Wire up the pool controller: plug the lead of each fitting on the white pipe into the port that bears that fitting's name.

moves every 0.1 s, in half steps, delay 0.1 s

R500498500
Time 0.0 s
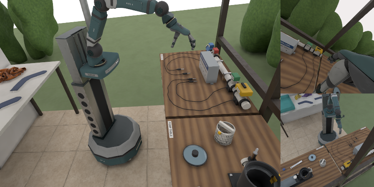C538 R553609494500600500593500463096t515488623i521606624m504606625e443546534

B501500498
B502500491
B504500482
B506500472
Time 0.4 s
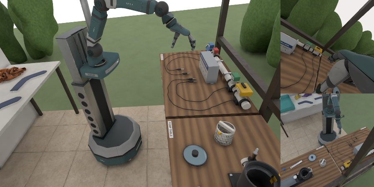C538 R553609492500600500592500461096t515488623i521606624m504606625e444546534

R499498498 B509500464
B511500456
R501498497 B513499448
B515499441
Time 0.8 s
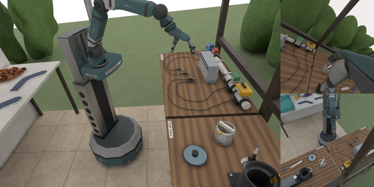C538 R548609473500600500587500451096t515488623i521606624m504606625e444546527

R498498496 B516499436
B517499431
B518499425
B519499421
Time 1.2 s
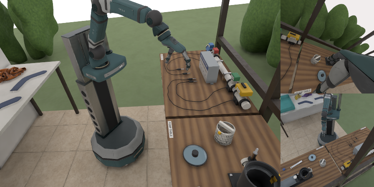C538 R536609441500600500576500435096t515488623i521606624m504606625e444546515

B520498418
R499498498 B521498416
B521498416
B521498417
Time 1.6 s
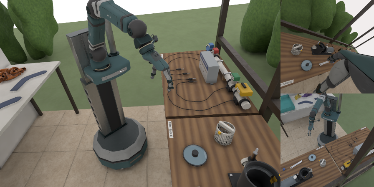C538 R515609410500600500561500421096t515488623i521606624m504606625e441546500

B520498418
B520498420
B519498422
B518498427
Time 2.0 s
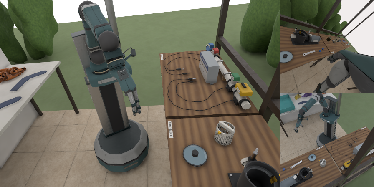C538 R484609380500600500540500408096t515488623i521606624m504606625e434546486

R500498500 B517499432
B516499438
B514499443
B512499449
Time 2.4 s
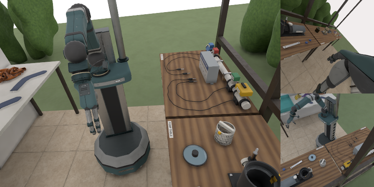C538 R450609360500600500518500402096t515488623i521606624m504606625e426546476

B510499458
R501496502 B508499467
B506499476
B504499484
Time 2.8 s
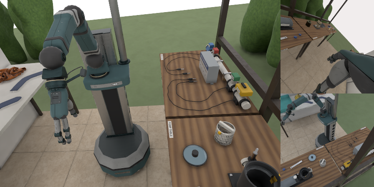C538 R432609354500600500507500400096t515488623i521606624m504606625e420546470

R502498500
B505499504
B513500517
B524500533
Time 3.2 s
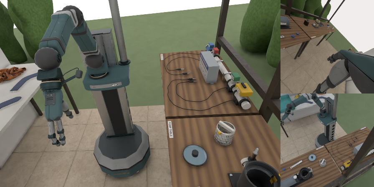C538 R429609352500600500505500400096t515488623i521606624m504606625e418546469

R501502494 B535501548
R503500496 B544502560
B551503570
R502498499 B556504576
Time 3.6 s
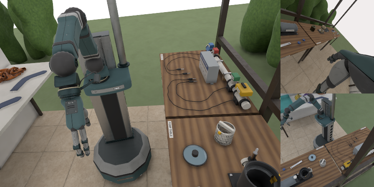C538 R449609341500600500516500401096t515488623i521606624m504606625e426546456

R502498501 B559505581
B560505581
B559505579
B557505574
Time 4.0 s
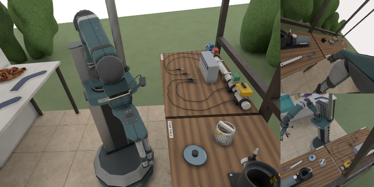C538 R498609328500600500540500409096t515488623i521606624m504606625e444546436

B552504568
B545503557
B536503546
B527502534
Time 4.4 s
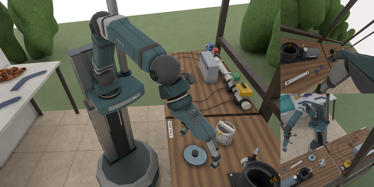C538 R536610326500600500557500418096t515488623i521606624m504606625e464546422

R497496500 B516502519
B506501507
R494496500 B501501507
B500501517
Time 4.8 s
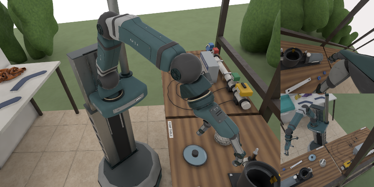C538 R546610327500600500561500421096t515488623i521606624m504606625e472546417

R503498503 B500501531
B500501543
B500501553
R500496500 B500501561
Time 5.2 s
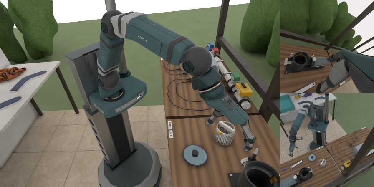C538 R559609338500600500569500427096t515488623i521606624m504606625e475546420

R503498500 B500501568
B500501574
B500501578
B499501580
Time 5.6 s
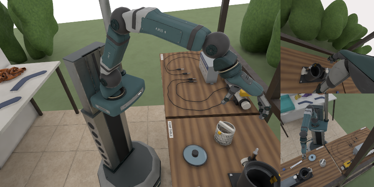C538 R581609366500600500582500443096t515488623i521606624m504606625e482546428

B499501581
B500501580
B500501576
B499501571
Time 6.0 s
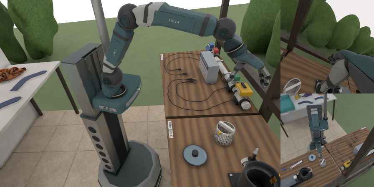C538 R599609402500600500593500464096t515488623i521606624m504606625e488546439

B499502564
B500502557
R500498500 B500502547
B499502537
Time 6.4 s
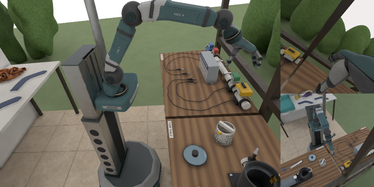C538 R607609432500600500598500481096t515488623i521606624m504606625e492546449

B499502526
R498496498 B499502514
R502498496
hold
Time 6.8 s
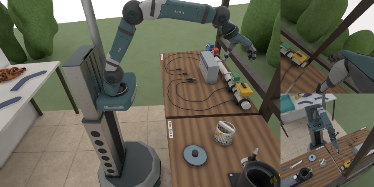C538 R609609442500600500599500488096t515488623i521606624m504606625e492546453

R500498500
hold
hold
hold
B500500500
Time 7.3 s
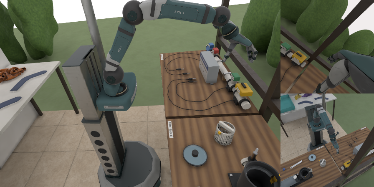C538 R609609442500600500599500487096t515488623i521606624m504606625e492546453

Ri499500500m500493500
Ri497500500m500467494
Ri495500500m501445473
Ri495500500m502451457
Rm502474462
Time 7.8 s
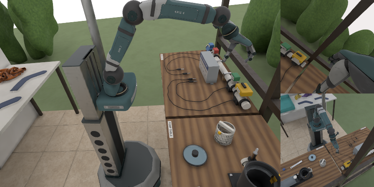C538 R609609442500600500599500487085t515488623i518605624m504570617e492546453

Rm501492479
hold
Rm500499494
Rm500500496
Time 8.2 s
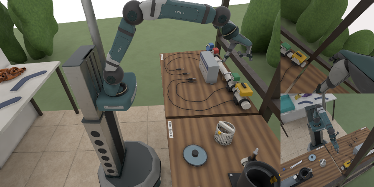C538 R609609442500600500599500487072t515488623i515605624m506543578e492546453

hold
R498500504500498500500t500508502i500486502
R494506520498492500500t500512502i500483502
R491514542494486498500t500512501i500485501
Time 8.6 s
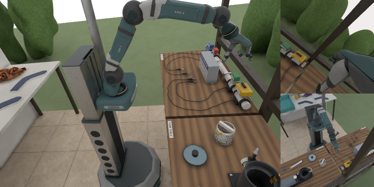C538 R608610442500600500599500488068t515489624i515601625m506543574e492546453

R485524564492478496500t500510500i500489500
R481532580490472496500t500509500i500490500
R477536588490470496500t500510500i500489500
R477538592490468496500t500510500i500489500
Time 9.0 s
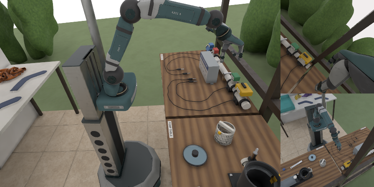C538 R606615454502600494600498503044t515504625i515583626m506543574e489545456

R475536594488466494500t500509500i500488500
R475536596488466494500t500509500i500493500
R475536596490468494500t500509500i500495500
R477538594490468494500t500510499
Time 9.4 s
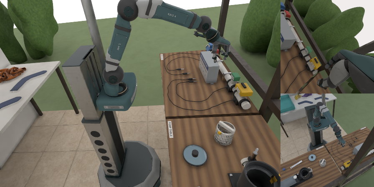C538 R601622470508599488597495524027t515515625i515570626m506543574e486543461

R475538594490468494500t500503499i500494499
R475538596490468494500t500501500i500499500
R475536596490468492500t500503500i500496499
R475538594490466492500t500501500i500502500
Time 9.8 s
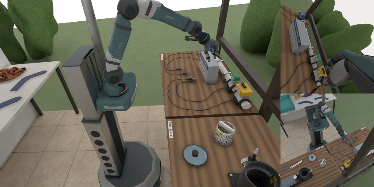C538 R597630489516597483588494546016t515523624i515565625m506543574e486544465

R473538594490468492500t500503500
R473538594490468490500
R473538596490468490500
R473538596492468490500
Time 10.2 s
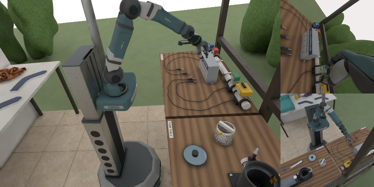C538 R592639511528594480572494569014t515526624i516567625m506543574e488545471

R473538596492468490500
R471540596492468488500
R471540598492468488500
R471540598492468488500
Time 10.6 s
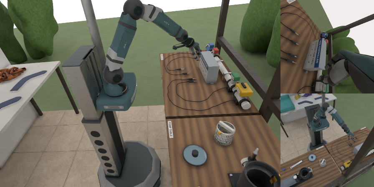C538 R587648530539590481553494584014t516526624i516567625m506543574e491549479

R471540600492468488500
R471542600492468486500
R471542600492468486500
R471542598492470486500
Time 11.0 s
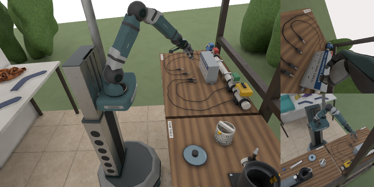C538 R582657551551585486532497595014t516526624i516567625m506543574e495554489

R471538592494474488500
R475532582496478492500
R481524564498486496500
R487516544500492498500
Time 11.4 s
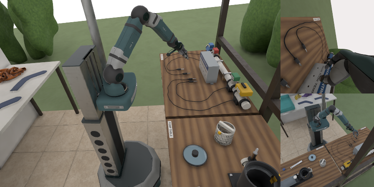C538 R578665568560580491515500599014t516526624i516567625m506543574e497562499

R490506522
R494500508
hold
hold
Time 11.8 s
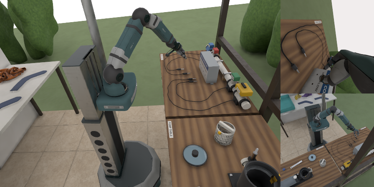C538 R576668576561579494509500600014t516526624i516567625m506543574e497565503

hold
hold
R500496500
R500494500
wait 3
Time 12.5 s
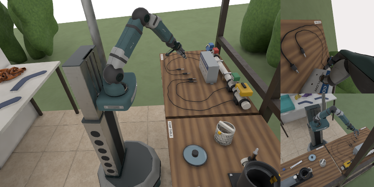C538 R575667576561579494509500600014t516526624i516567625m506543574e497564502

R500500498
R500508498e502514502
R500522500e502528502
R500536500e502542502
R500546500e504550504
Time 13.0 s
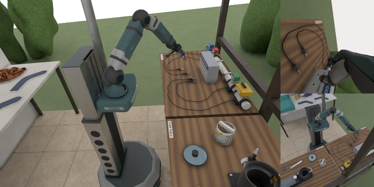C538 R575671576561579494509500600014t516526624i516567625m506543574e497567503

R500552500e506552506
R500546500e504548504
R500540500e502546502
R500540500e502546502
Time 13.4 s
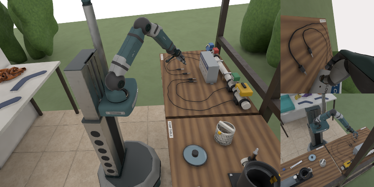C538 R575682576561579494509500600014t516526624i516567625m506543574e498577503

R500540500e502546502
R500540500e502544502
R500538498e502544502
R500536498e502544500
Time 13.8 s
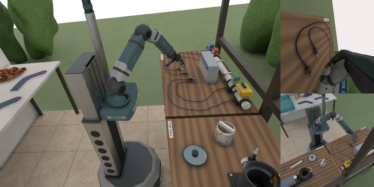C538 R576691576561579494509500600014t516526624i516567625m506543574e498586503

R500534500e500544500
R500528500e498540498
R500514500e498526498
hold
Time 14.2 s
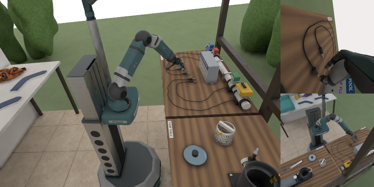C538 R576698576561579494509500600014t516526624i516567625m506543574e498594503

hold
hold
hold
R500502500
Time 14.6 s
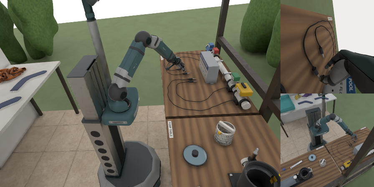C538 R576698576561579494509500600014t516526624i516567625m506543574e497595502

R500518498
R500532498
R500538498
R500536498
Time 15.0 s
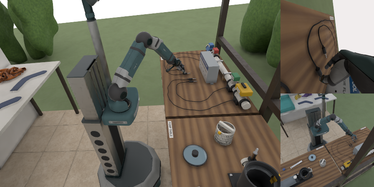C538 R576702576561579494509500600014t516526624i516567625m506543574e498597503

R500526500
R500516500
hold
hold
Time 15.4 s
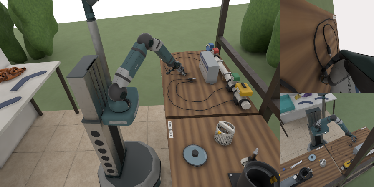C538 R576707576561579494509500600014t515527624i515567625m506543574e500600505

R500504500t501505500i500495500
hold
Ri500495500
Rt501505500i501494500
Rt501505500i501493500
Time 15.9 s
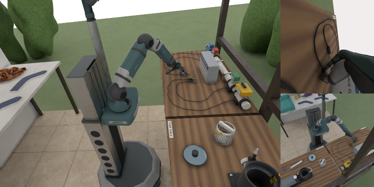C538 R576707576561579495509500600009t514530625i515564626m506543574e500600505

Rt501505500i501492500
Rt500505500i501491499
Rt500504499i501491498
Rt502512496i503484494m500500498
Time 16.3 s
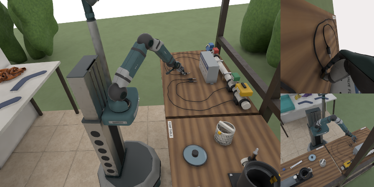C538 R576707576562579495509499600004t515534625i515562627m506543574e500600505

Rt502519493i504477491m500500497
R500498496t503521492i505476490m500500497
R500484496t502522492i504475490m500500497
R506464488496500500500m500500497
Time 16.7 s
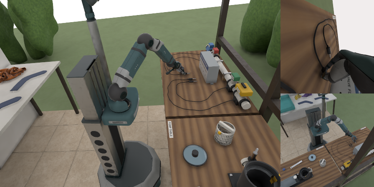C538 R576707576561579495509499600002t515535624i515560626m506544572e500600505

R514448474494500500500t502515495i503482494m500500497
R525452454490502500500t503510497i497488496m500500497
R537472433484502500500m500500497
R547488421482504502500t504511497m500500497
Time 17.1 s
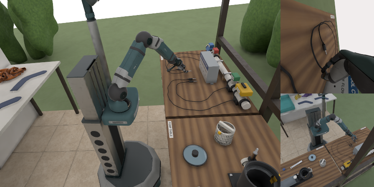C538 R577700572561579492510503599002t513535624i519559627m506544568e498595501

R551494417482504502500m500500497
R551494425484504502500m500500497
R551496445488504502500m500501498
R544498467494504500500
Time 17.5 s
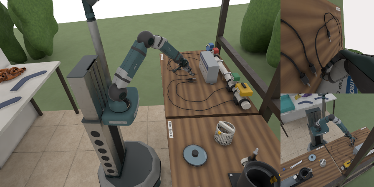C538 R588697554560577479512516598003t516534625i516560627m506544564e502593495

R534498484m500501499
R518498492498502500500
R508498496
hold
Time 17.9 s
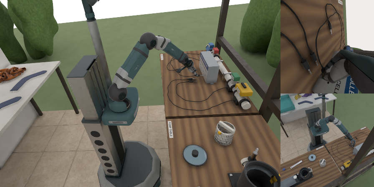C538 R595697550559577476514520597003t516534625i516560627m506545563e505595494

hold
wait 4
R500496500500500498500
R502496500500498496500
R504496500500498496500
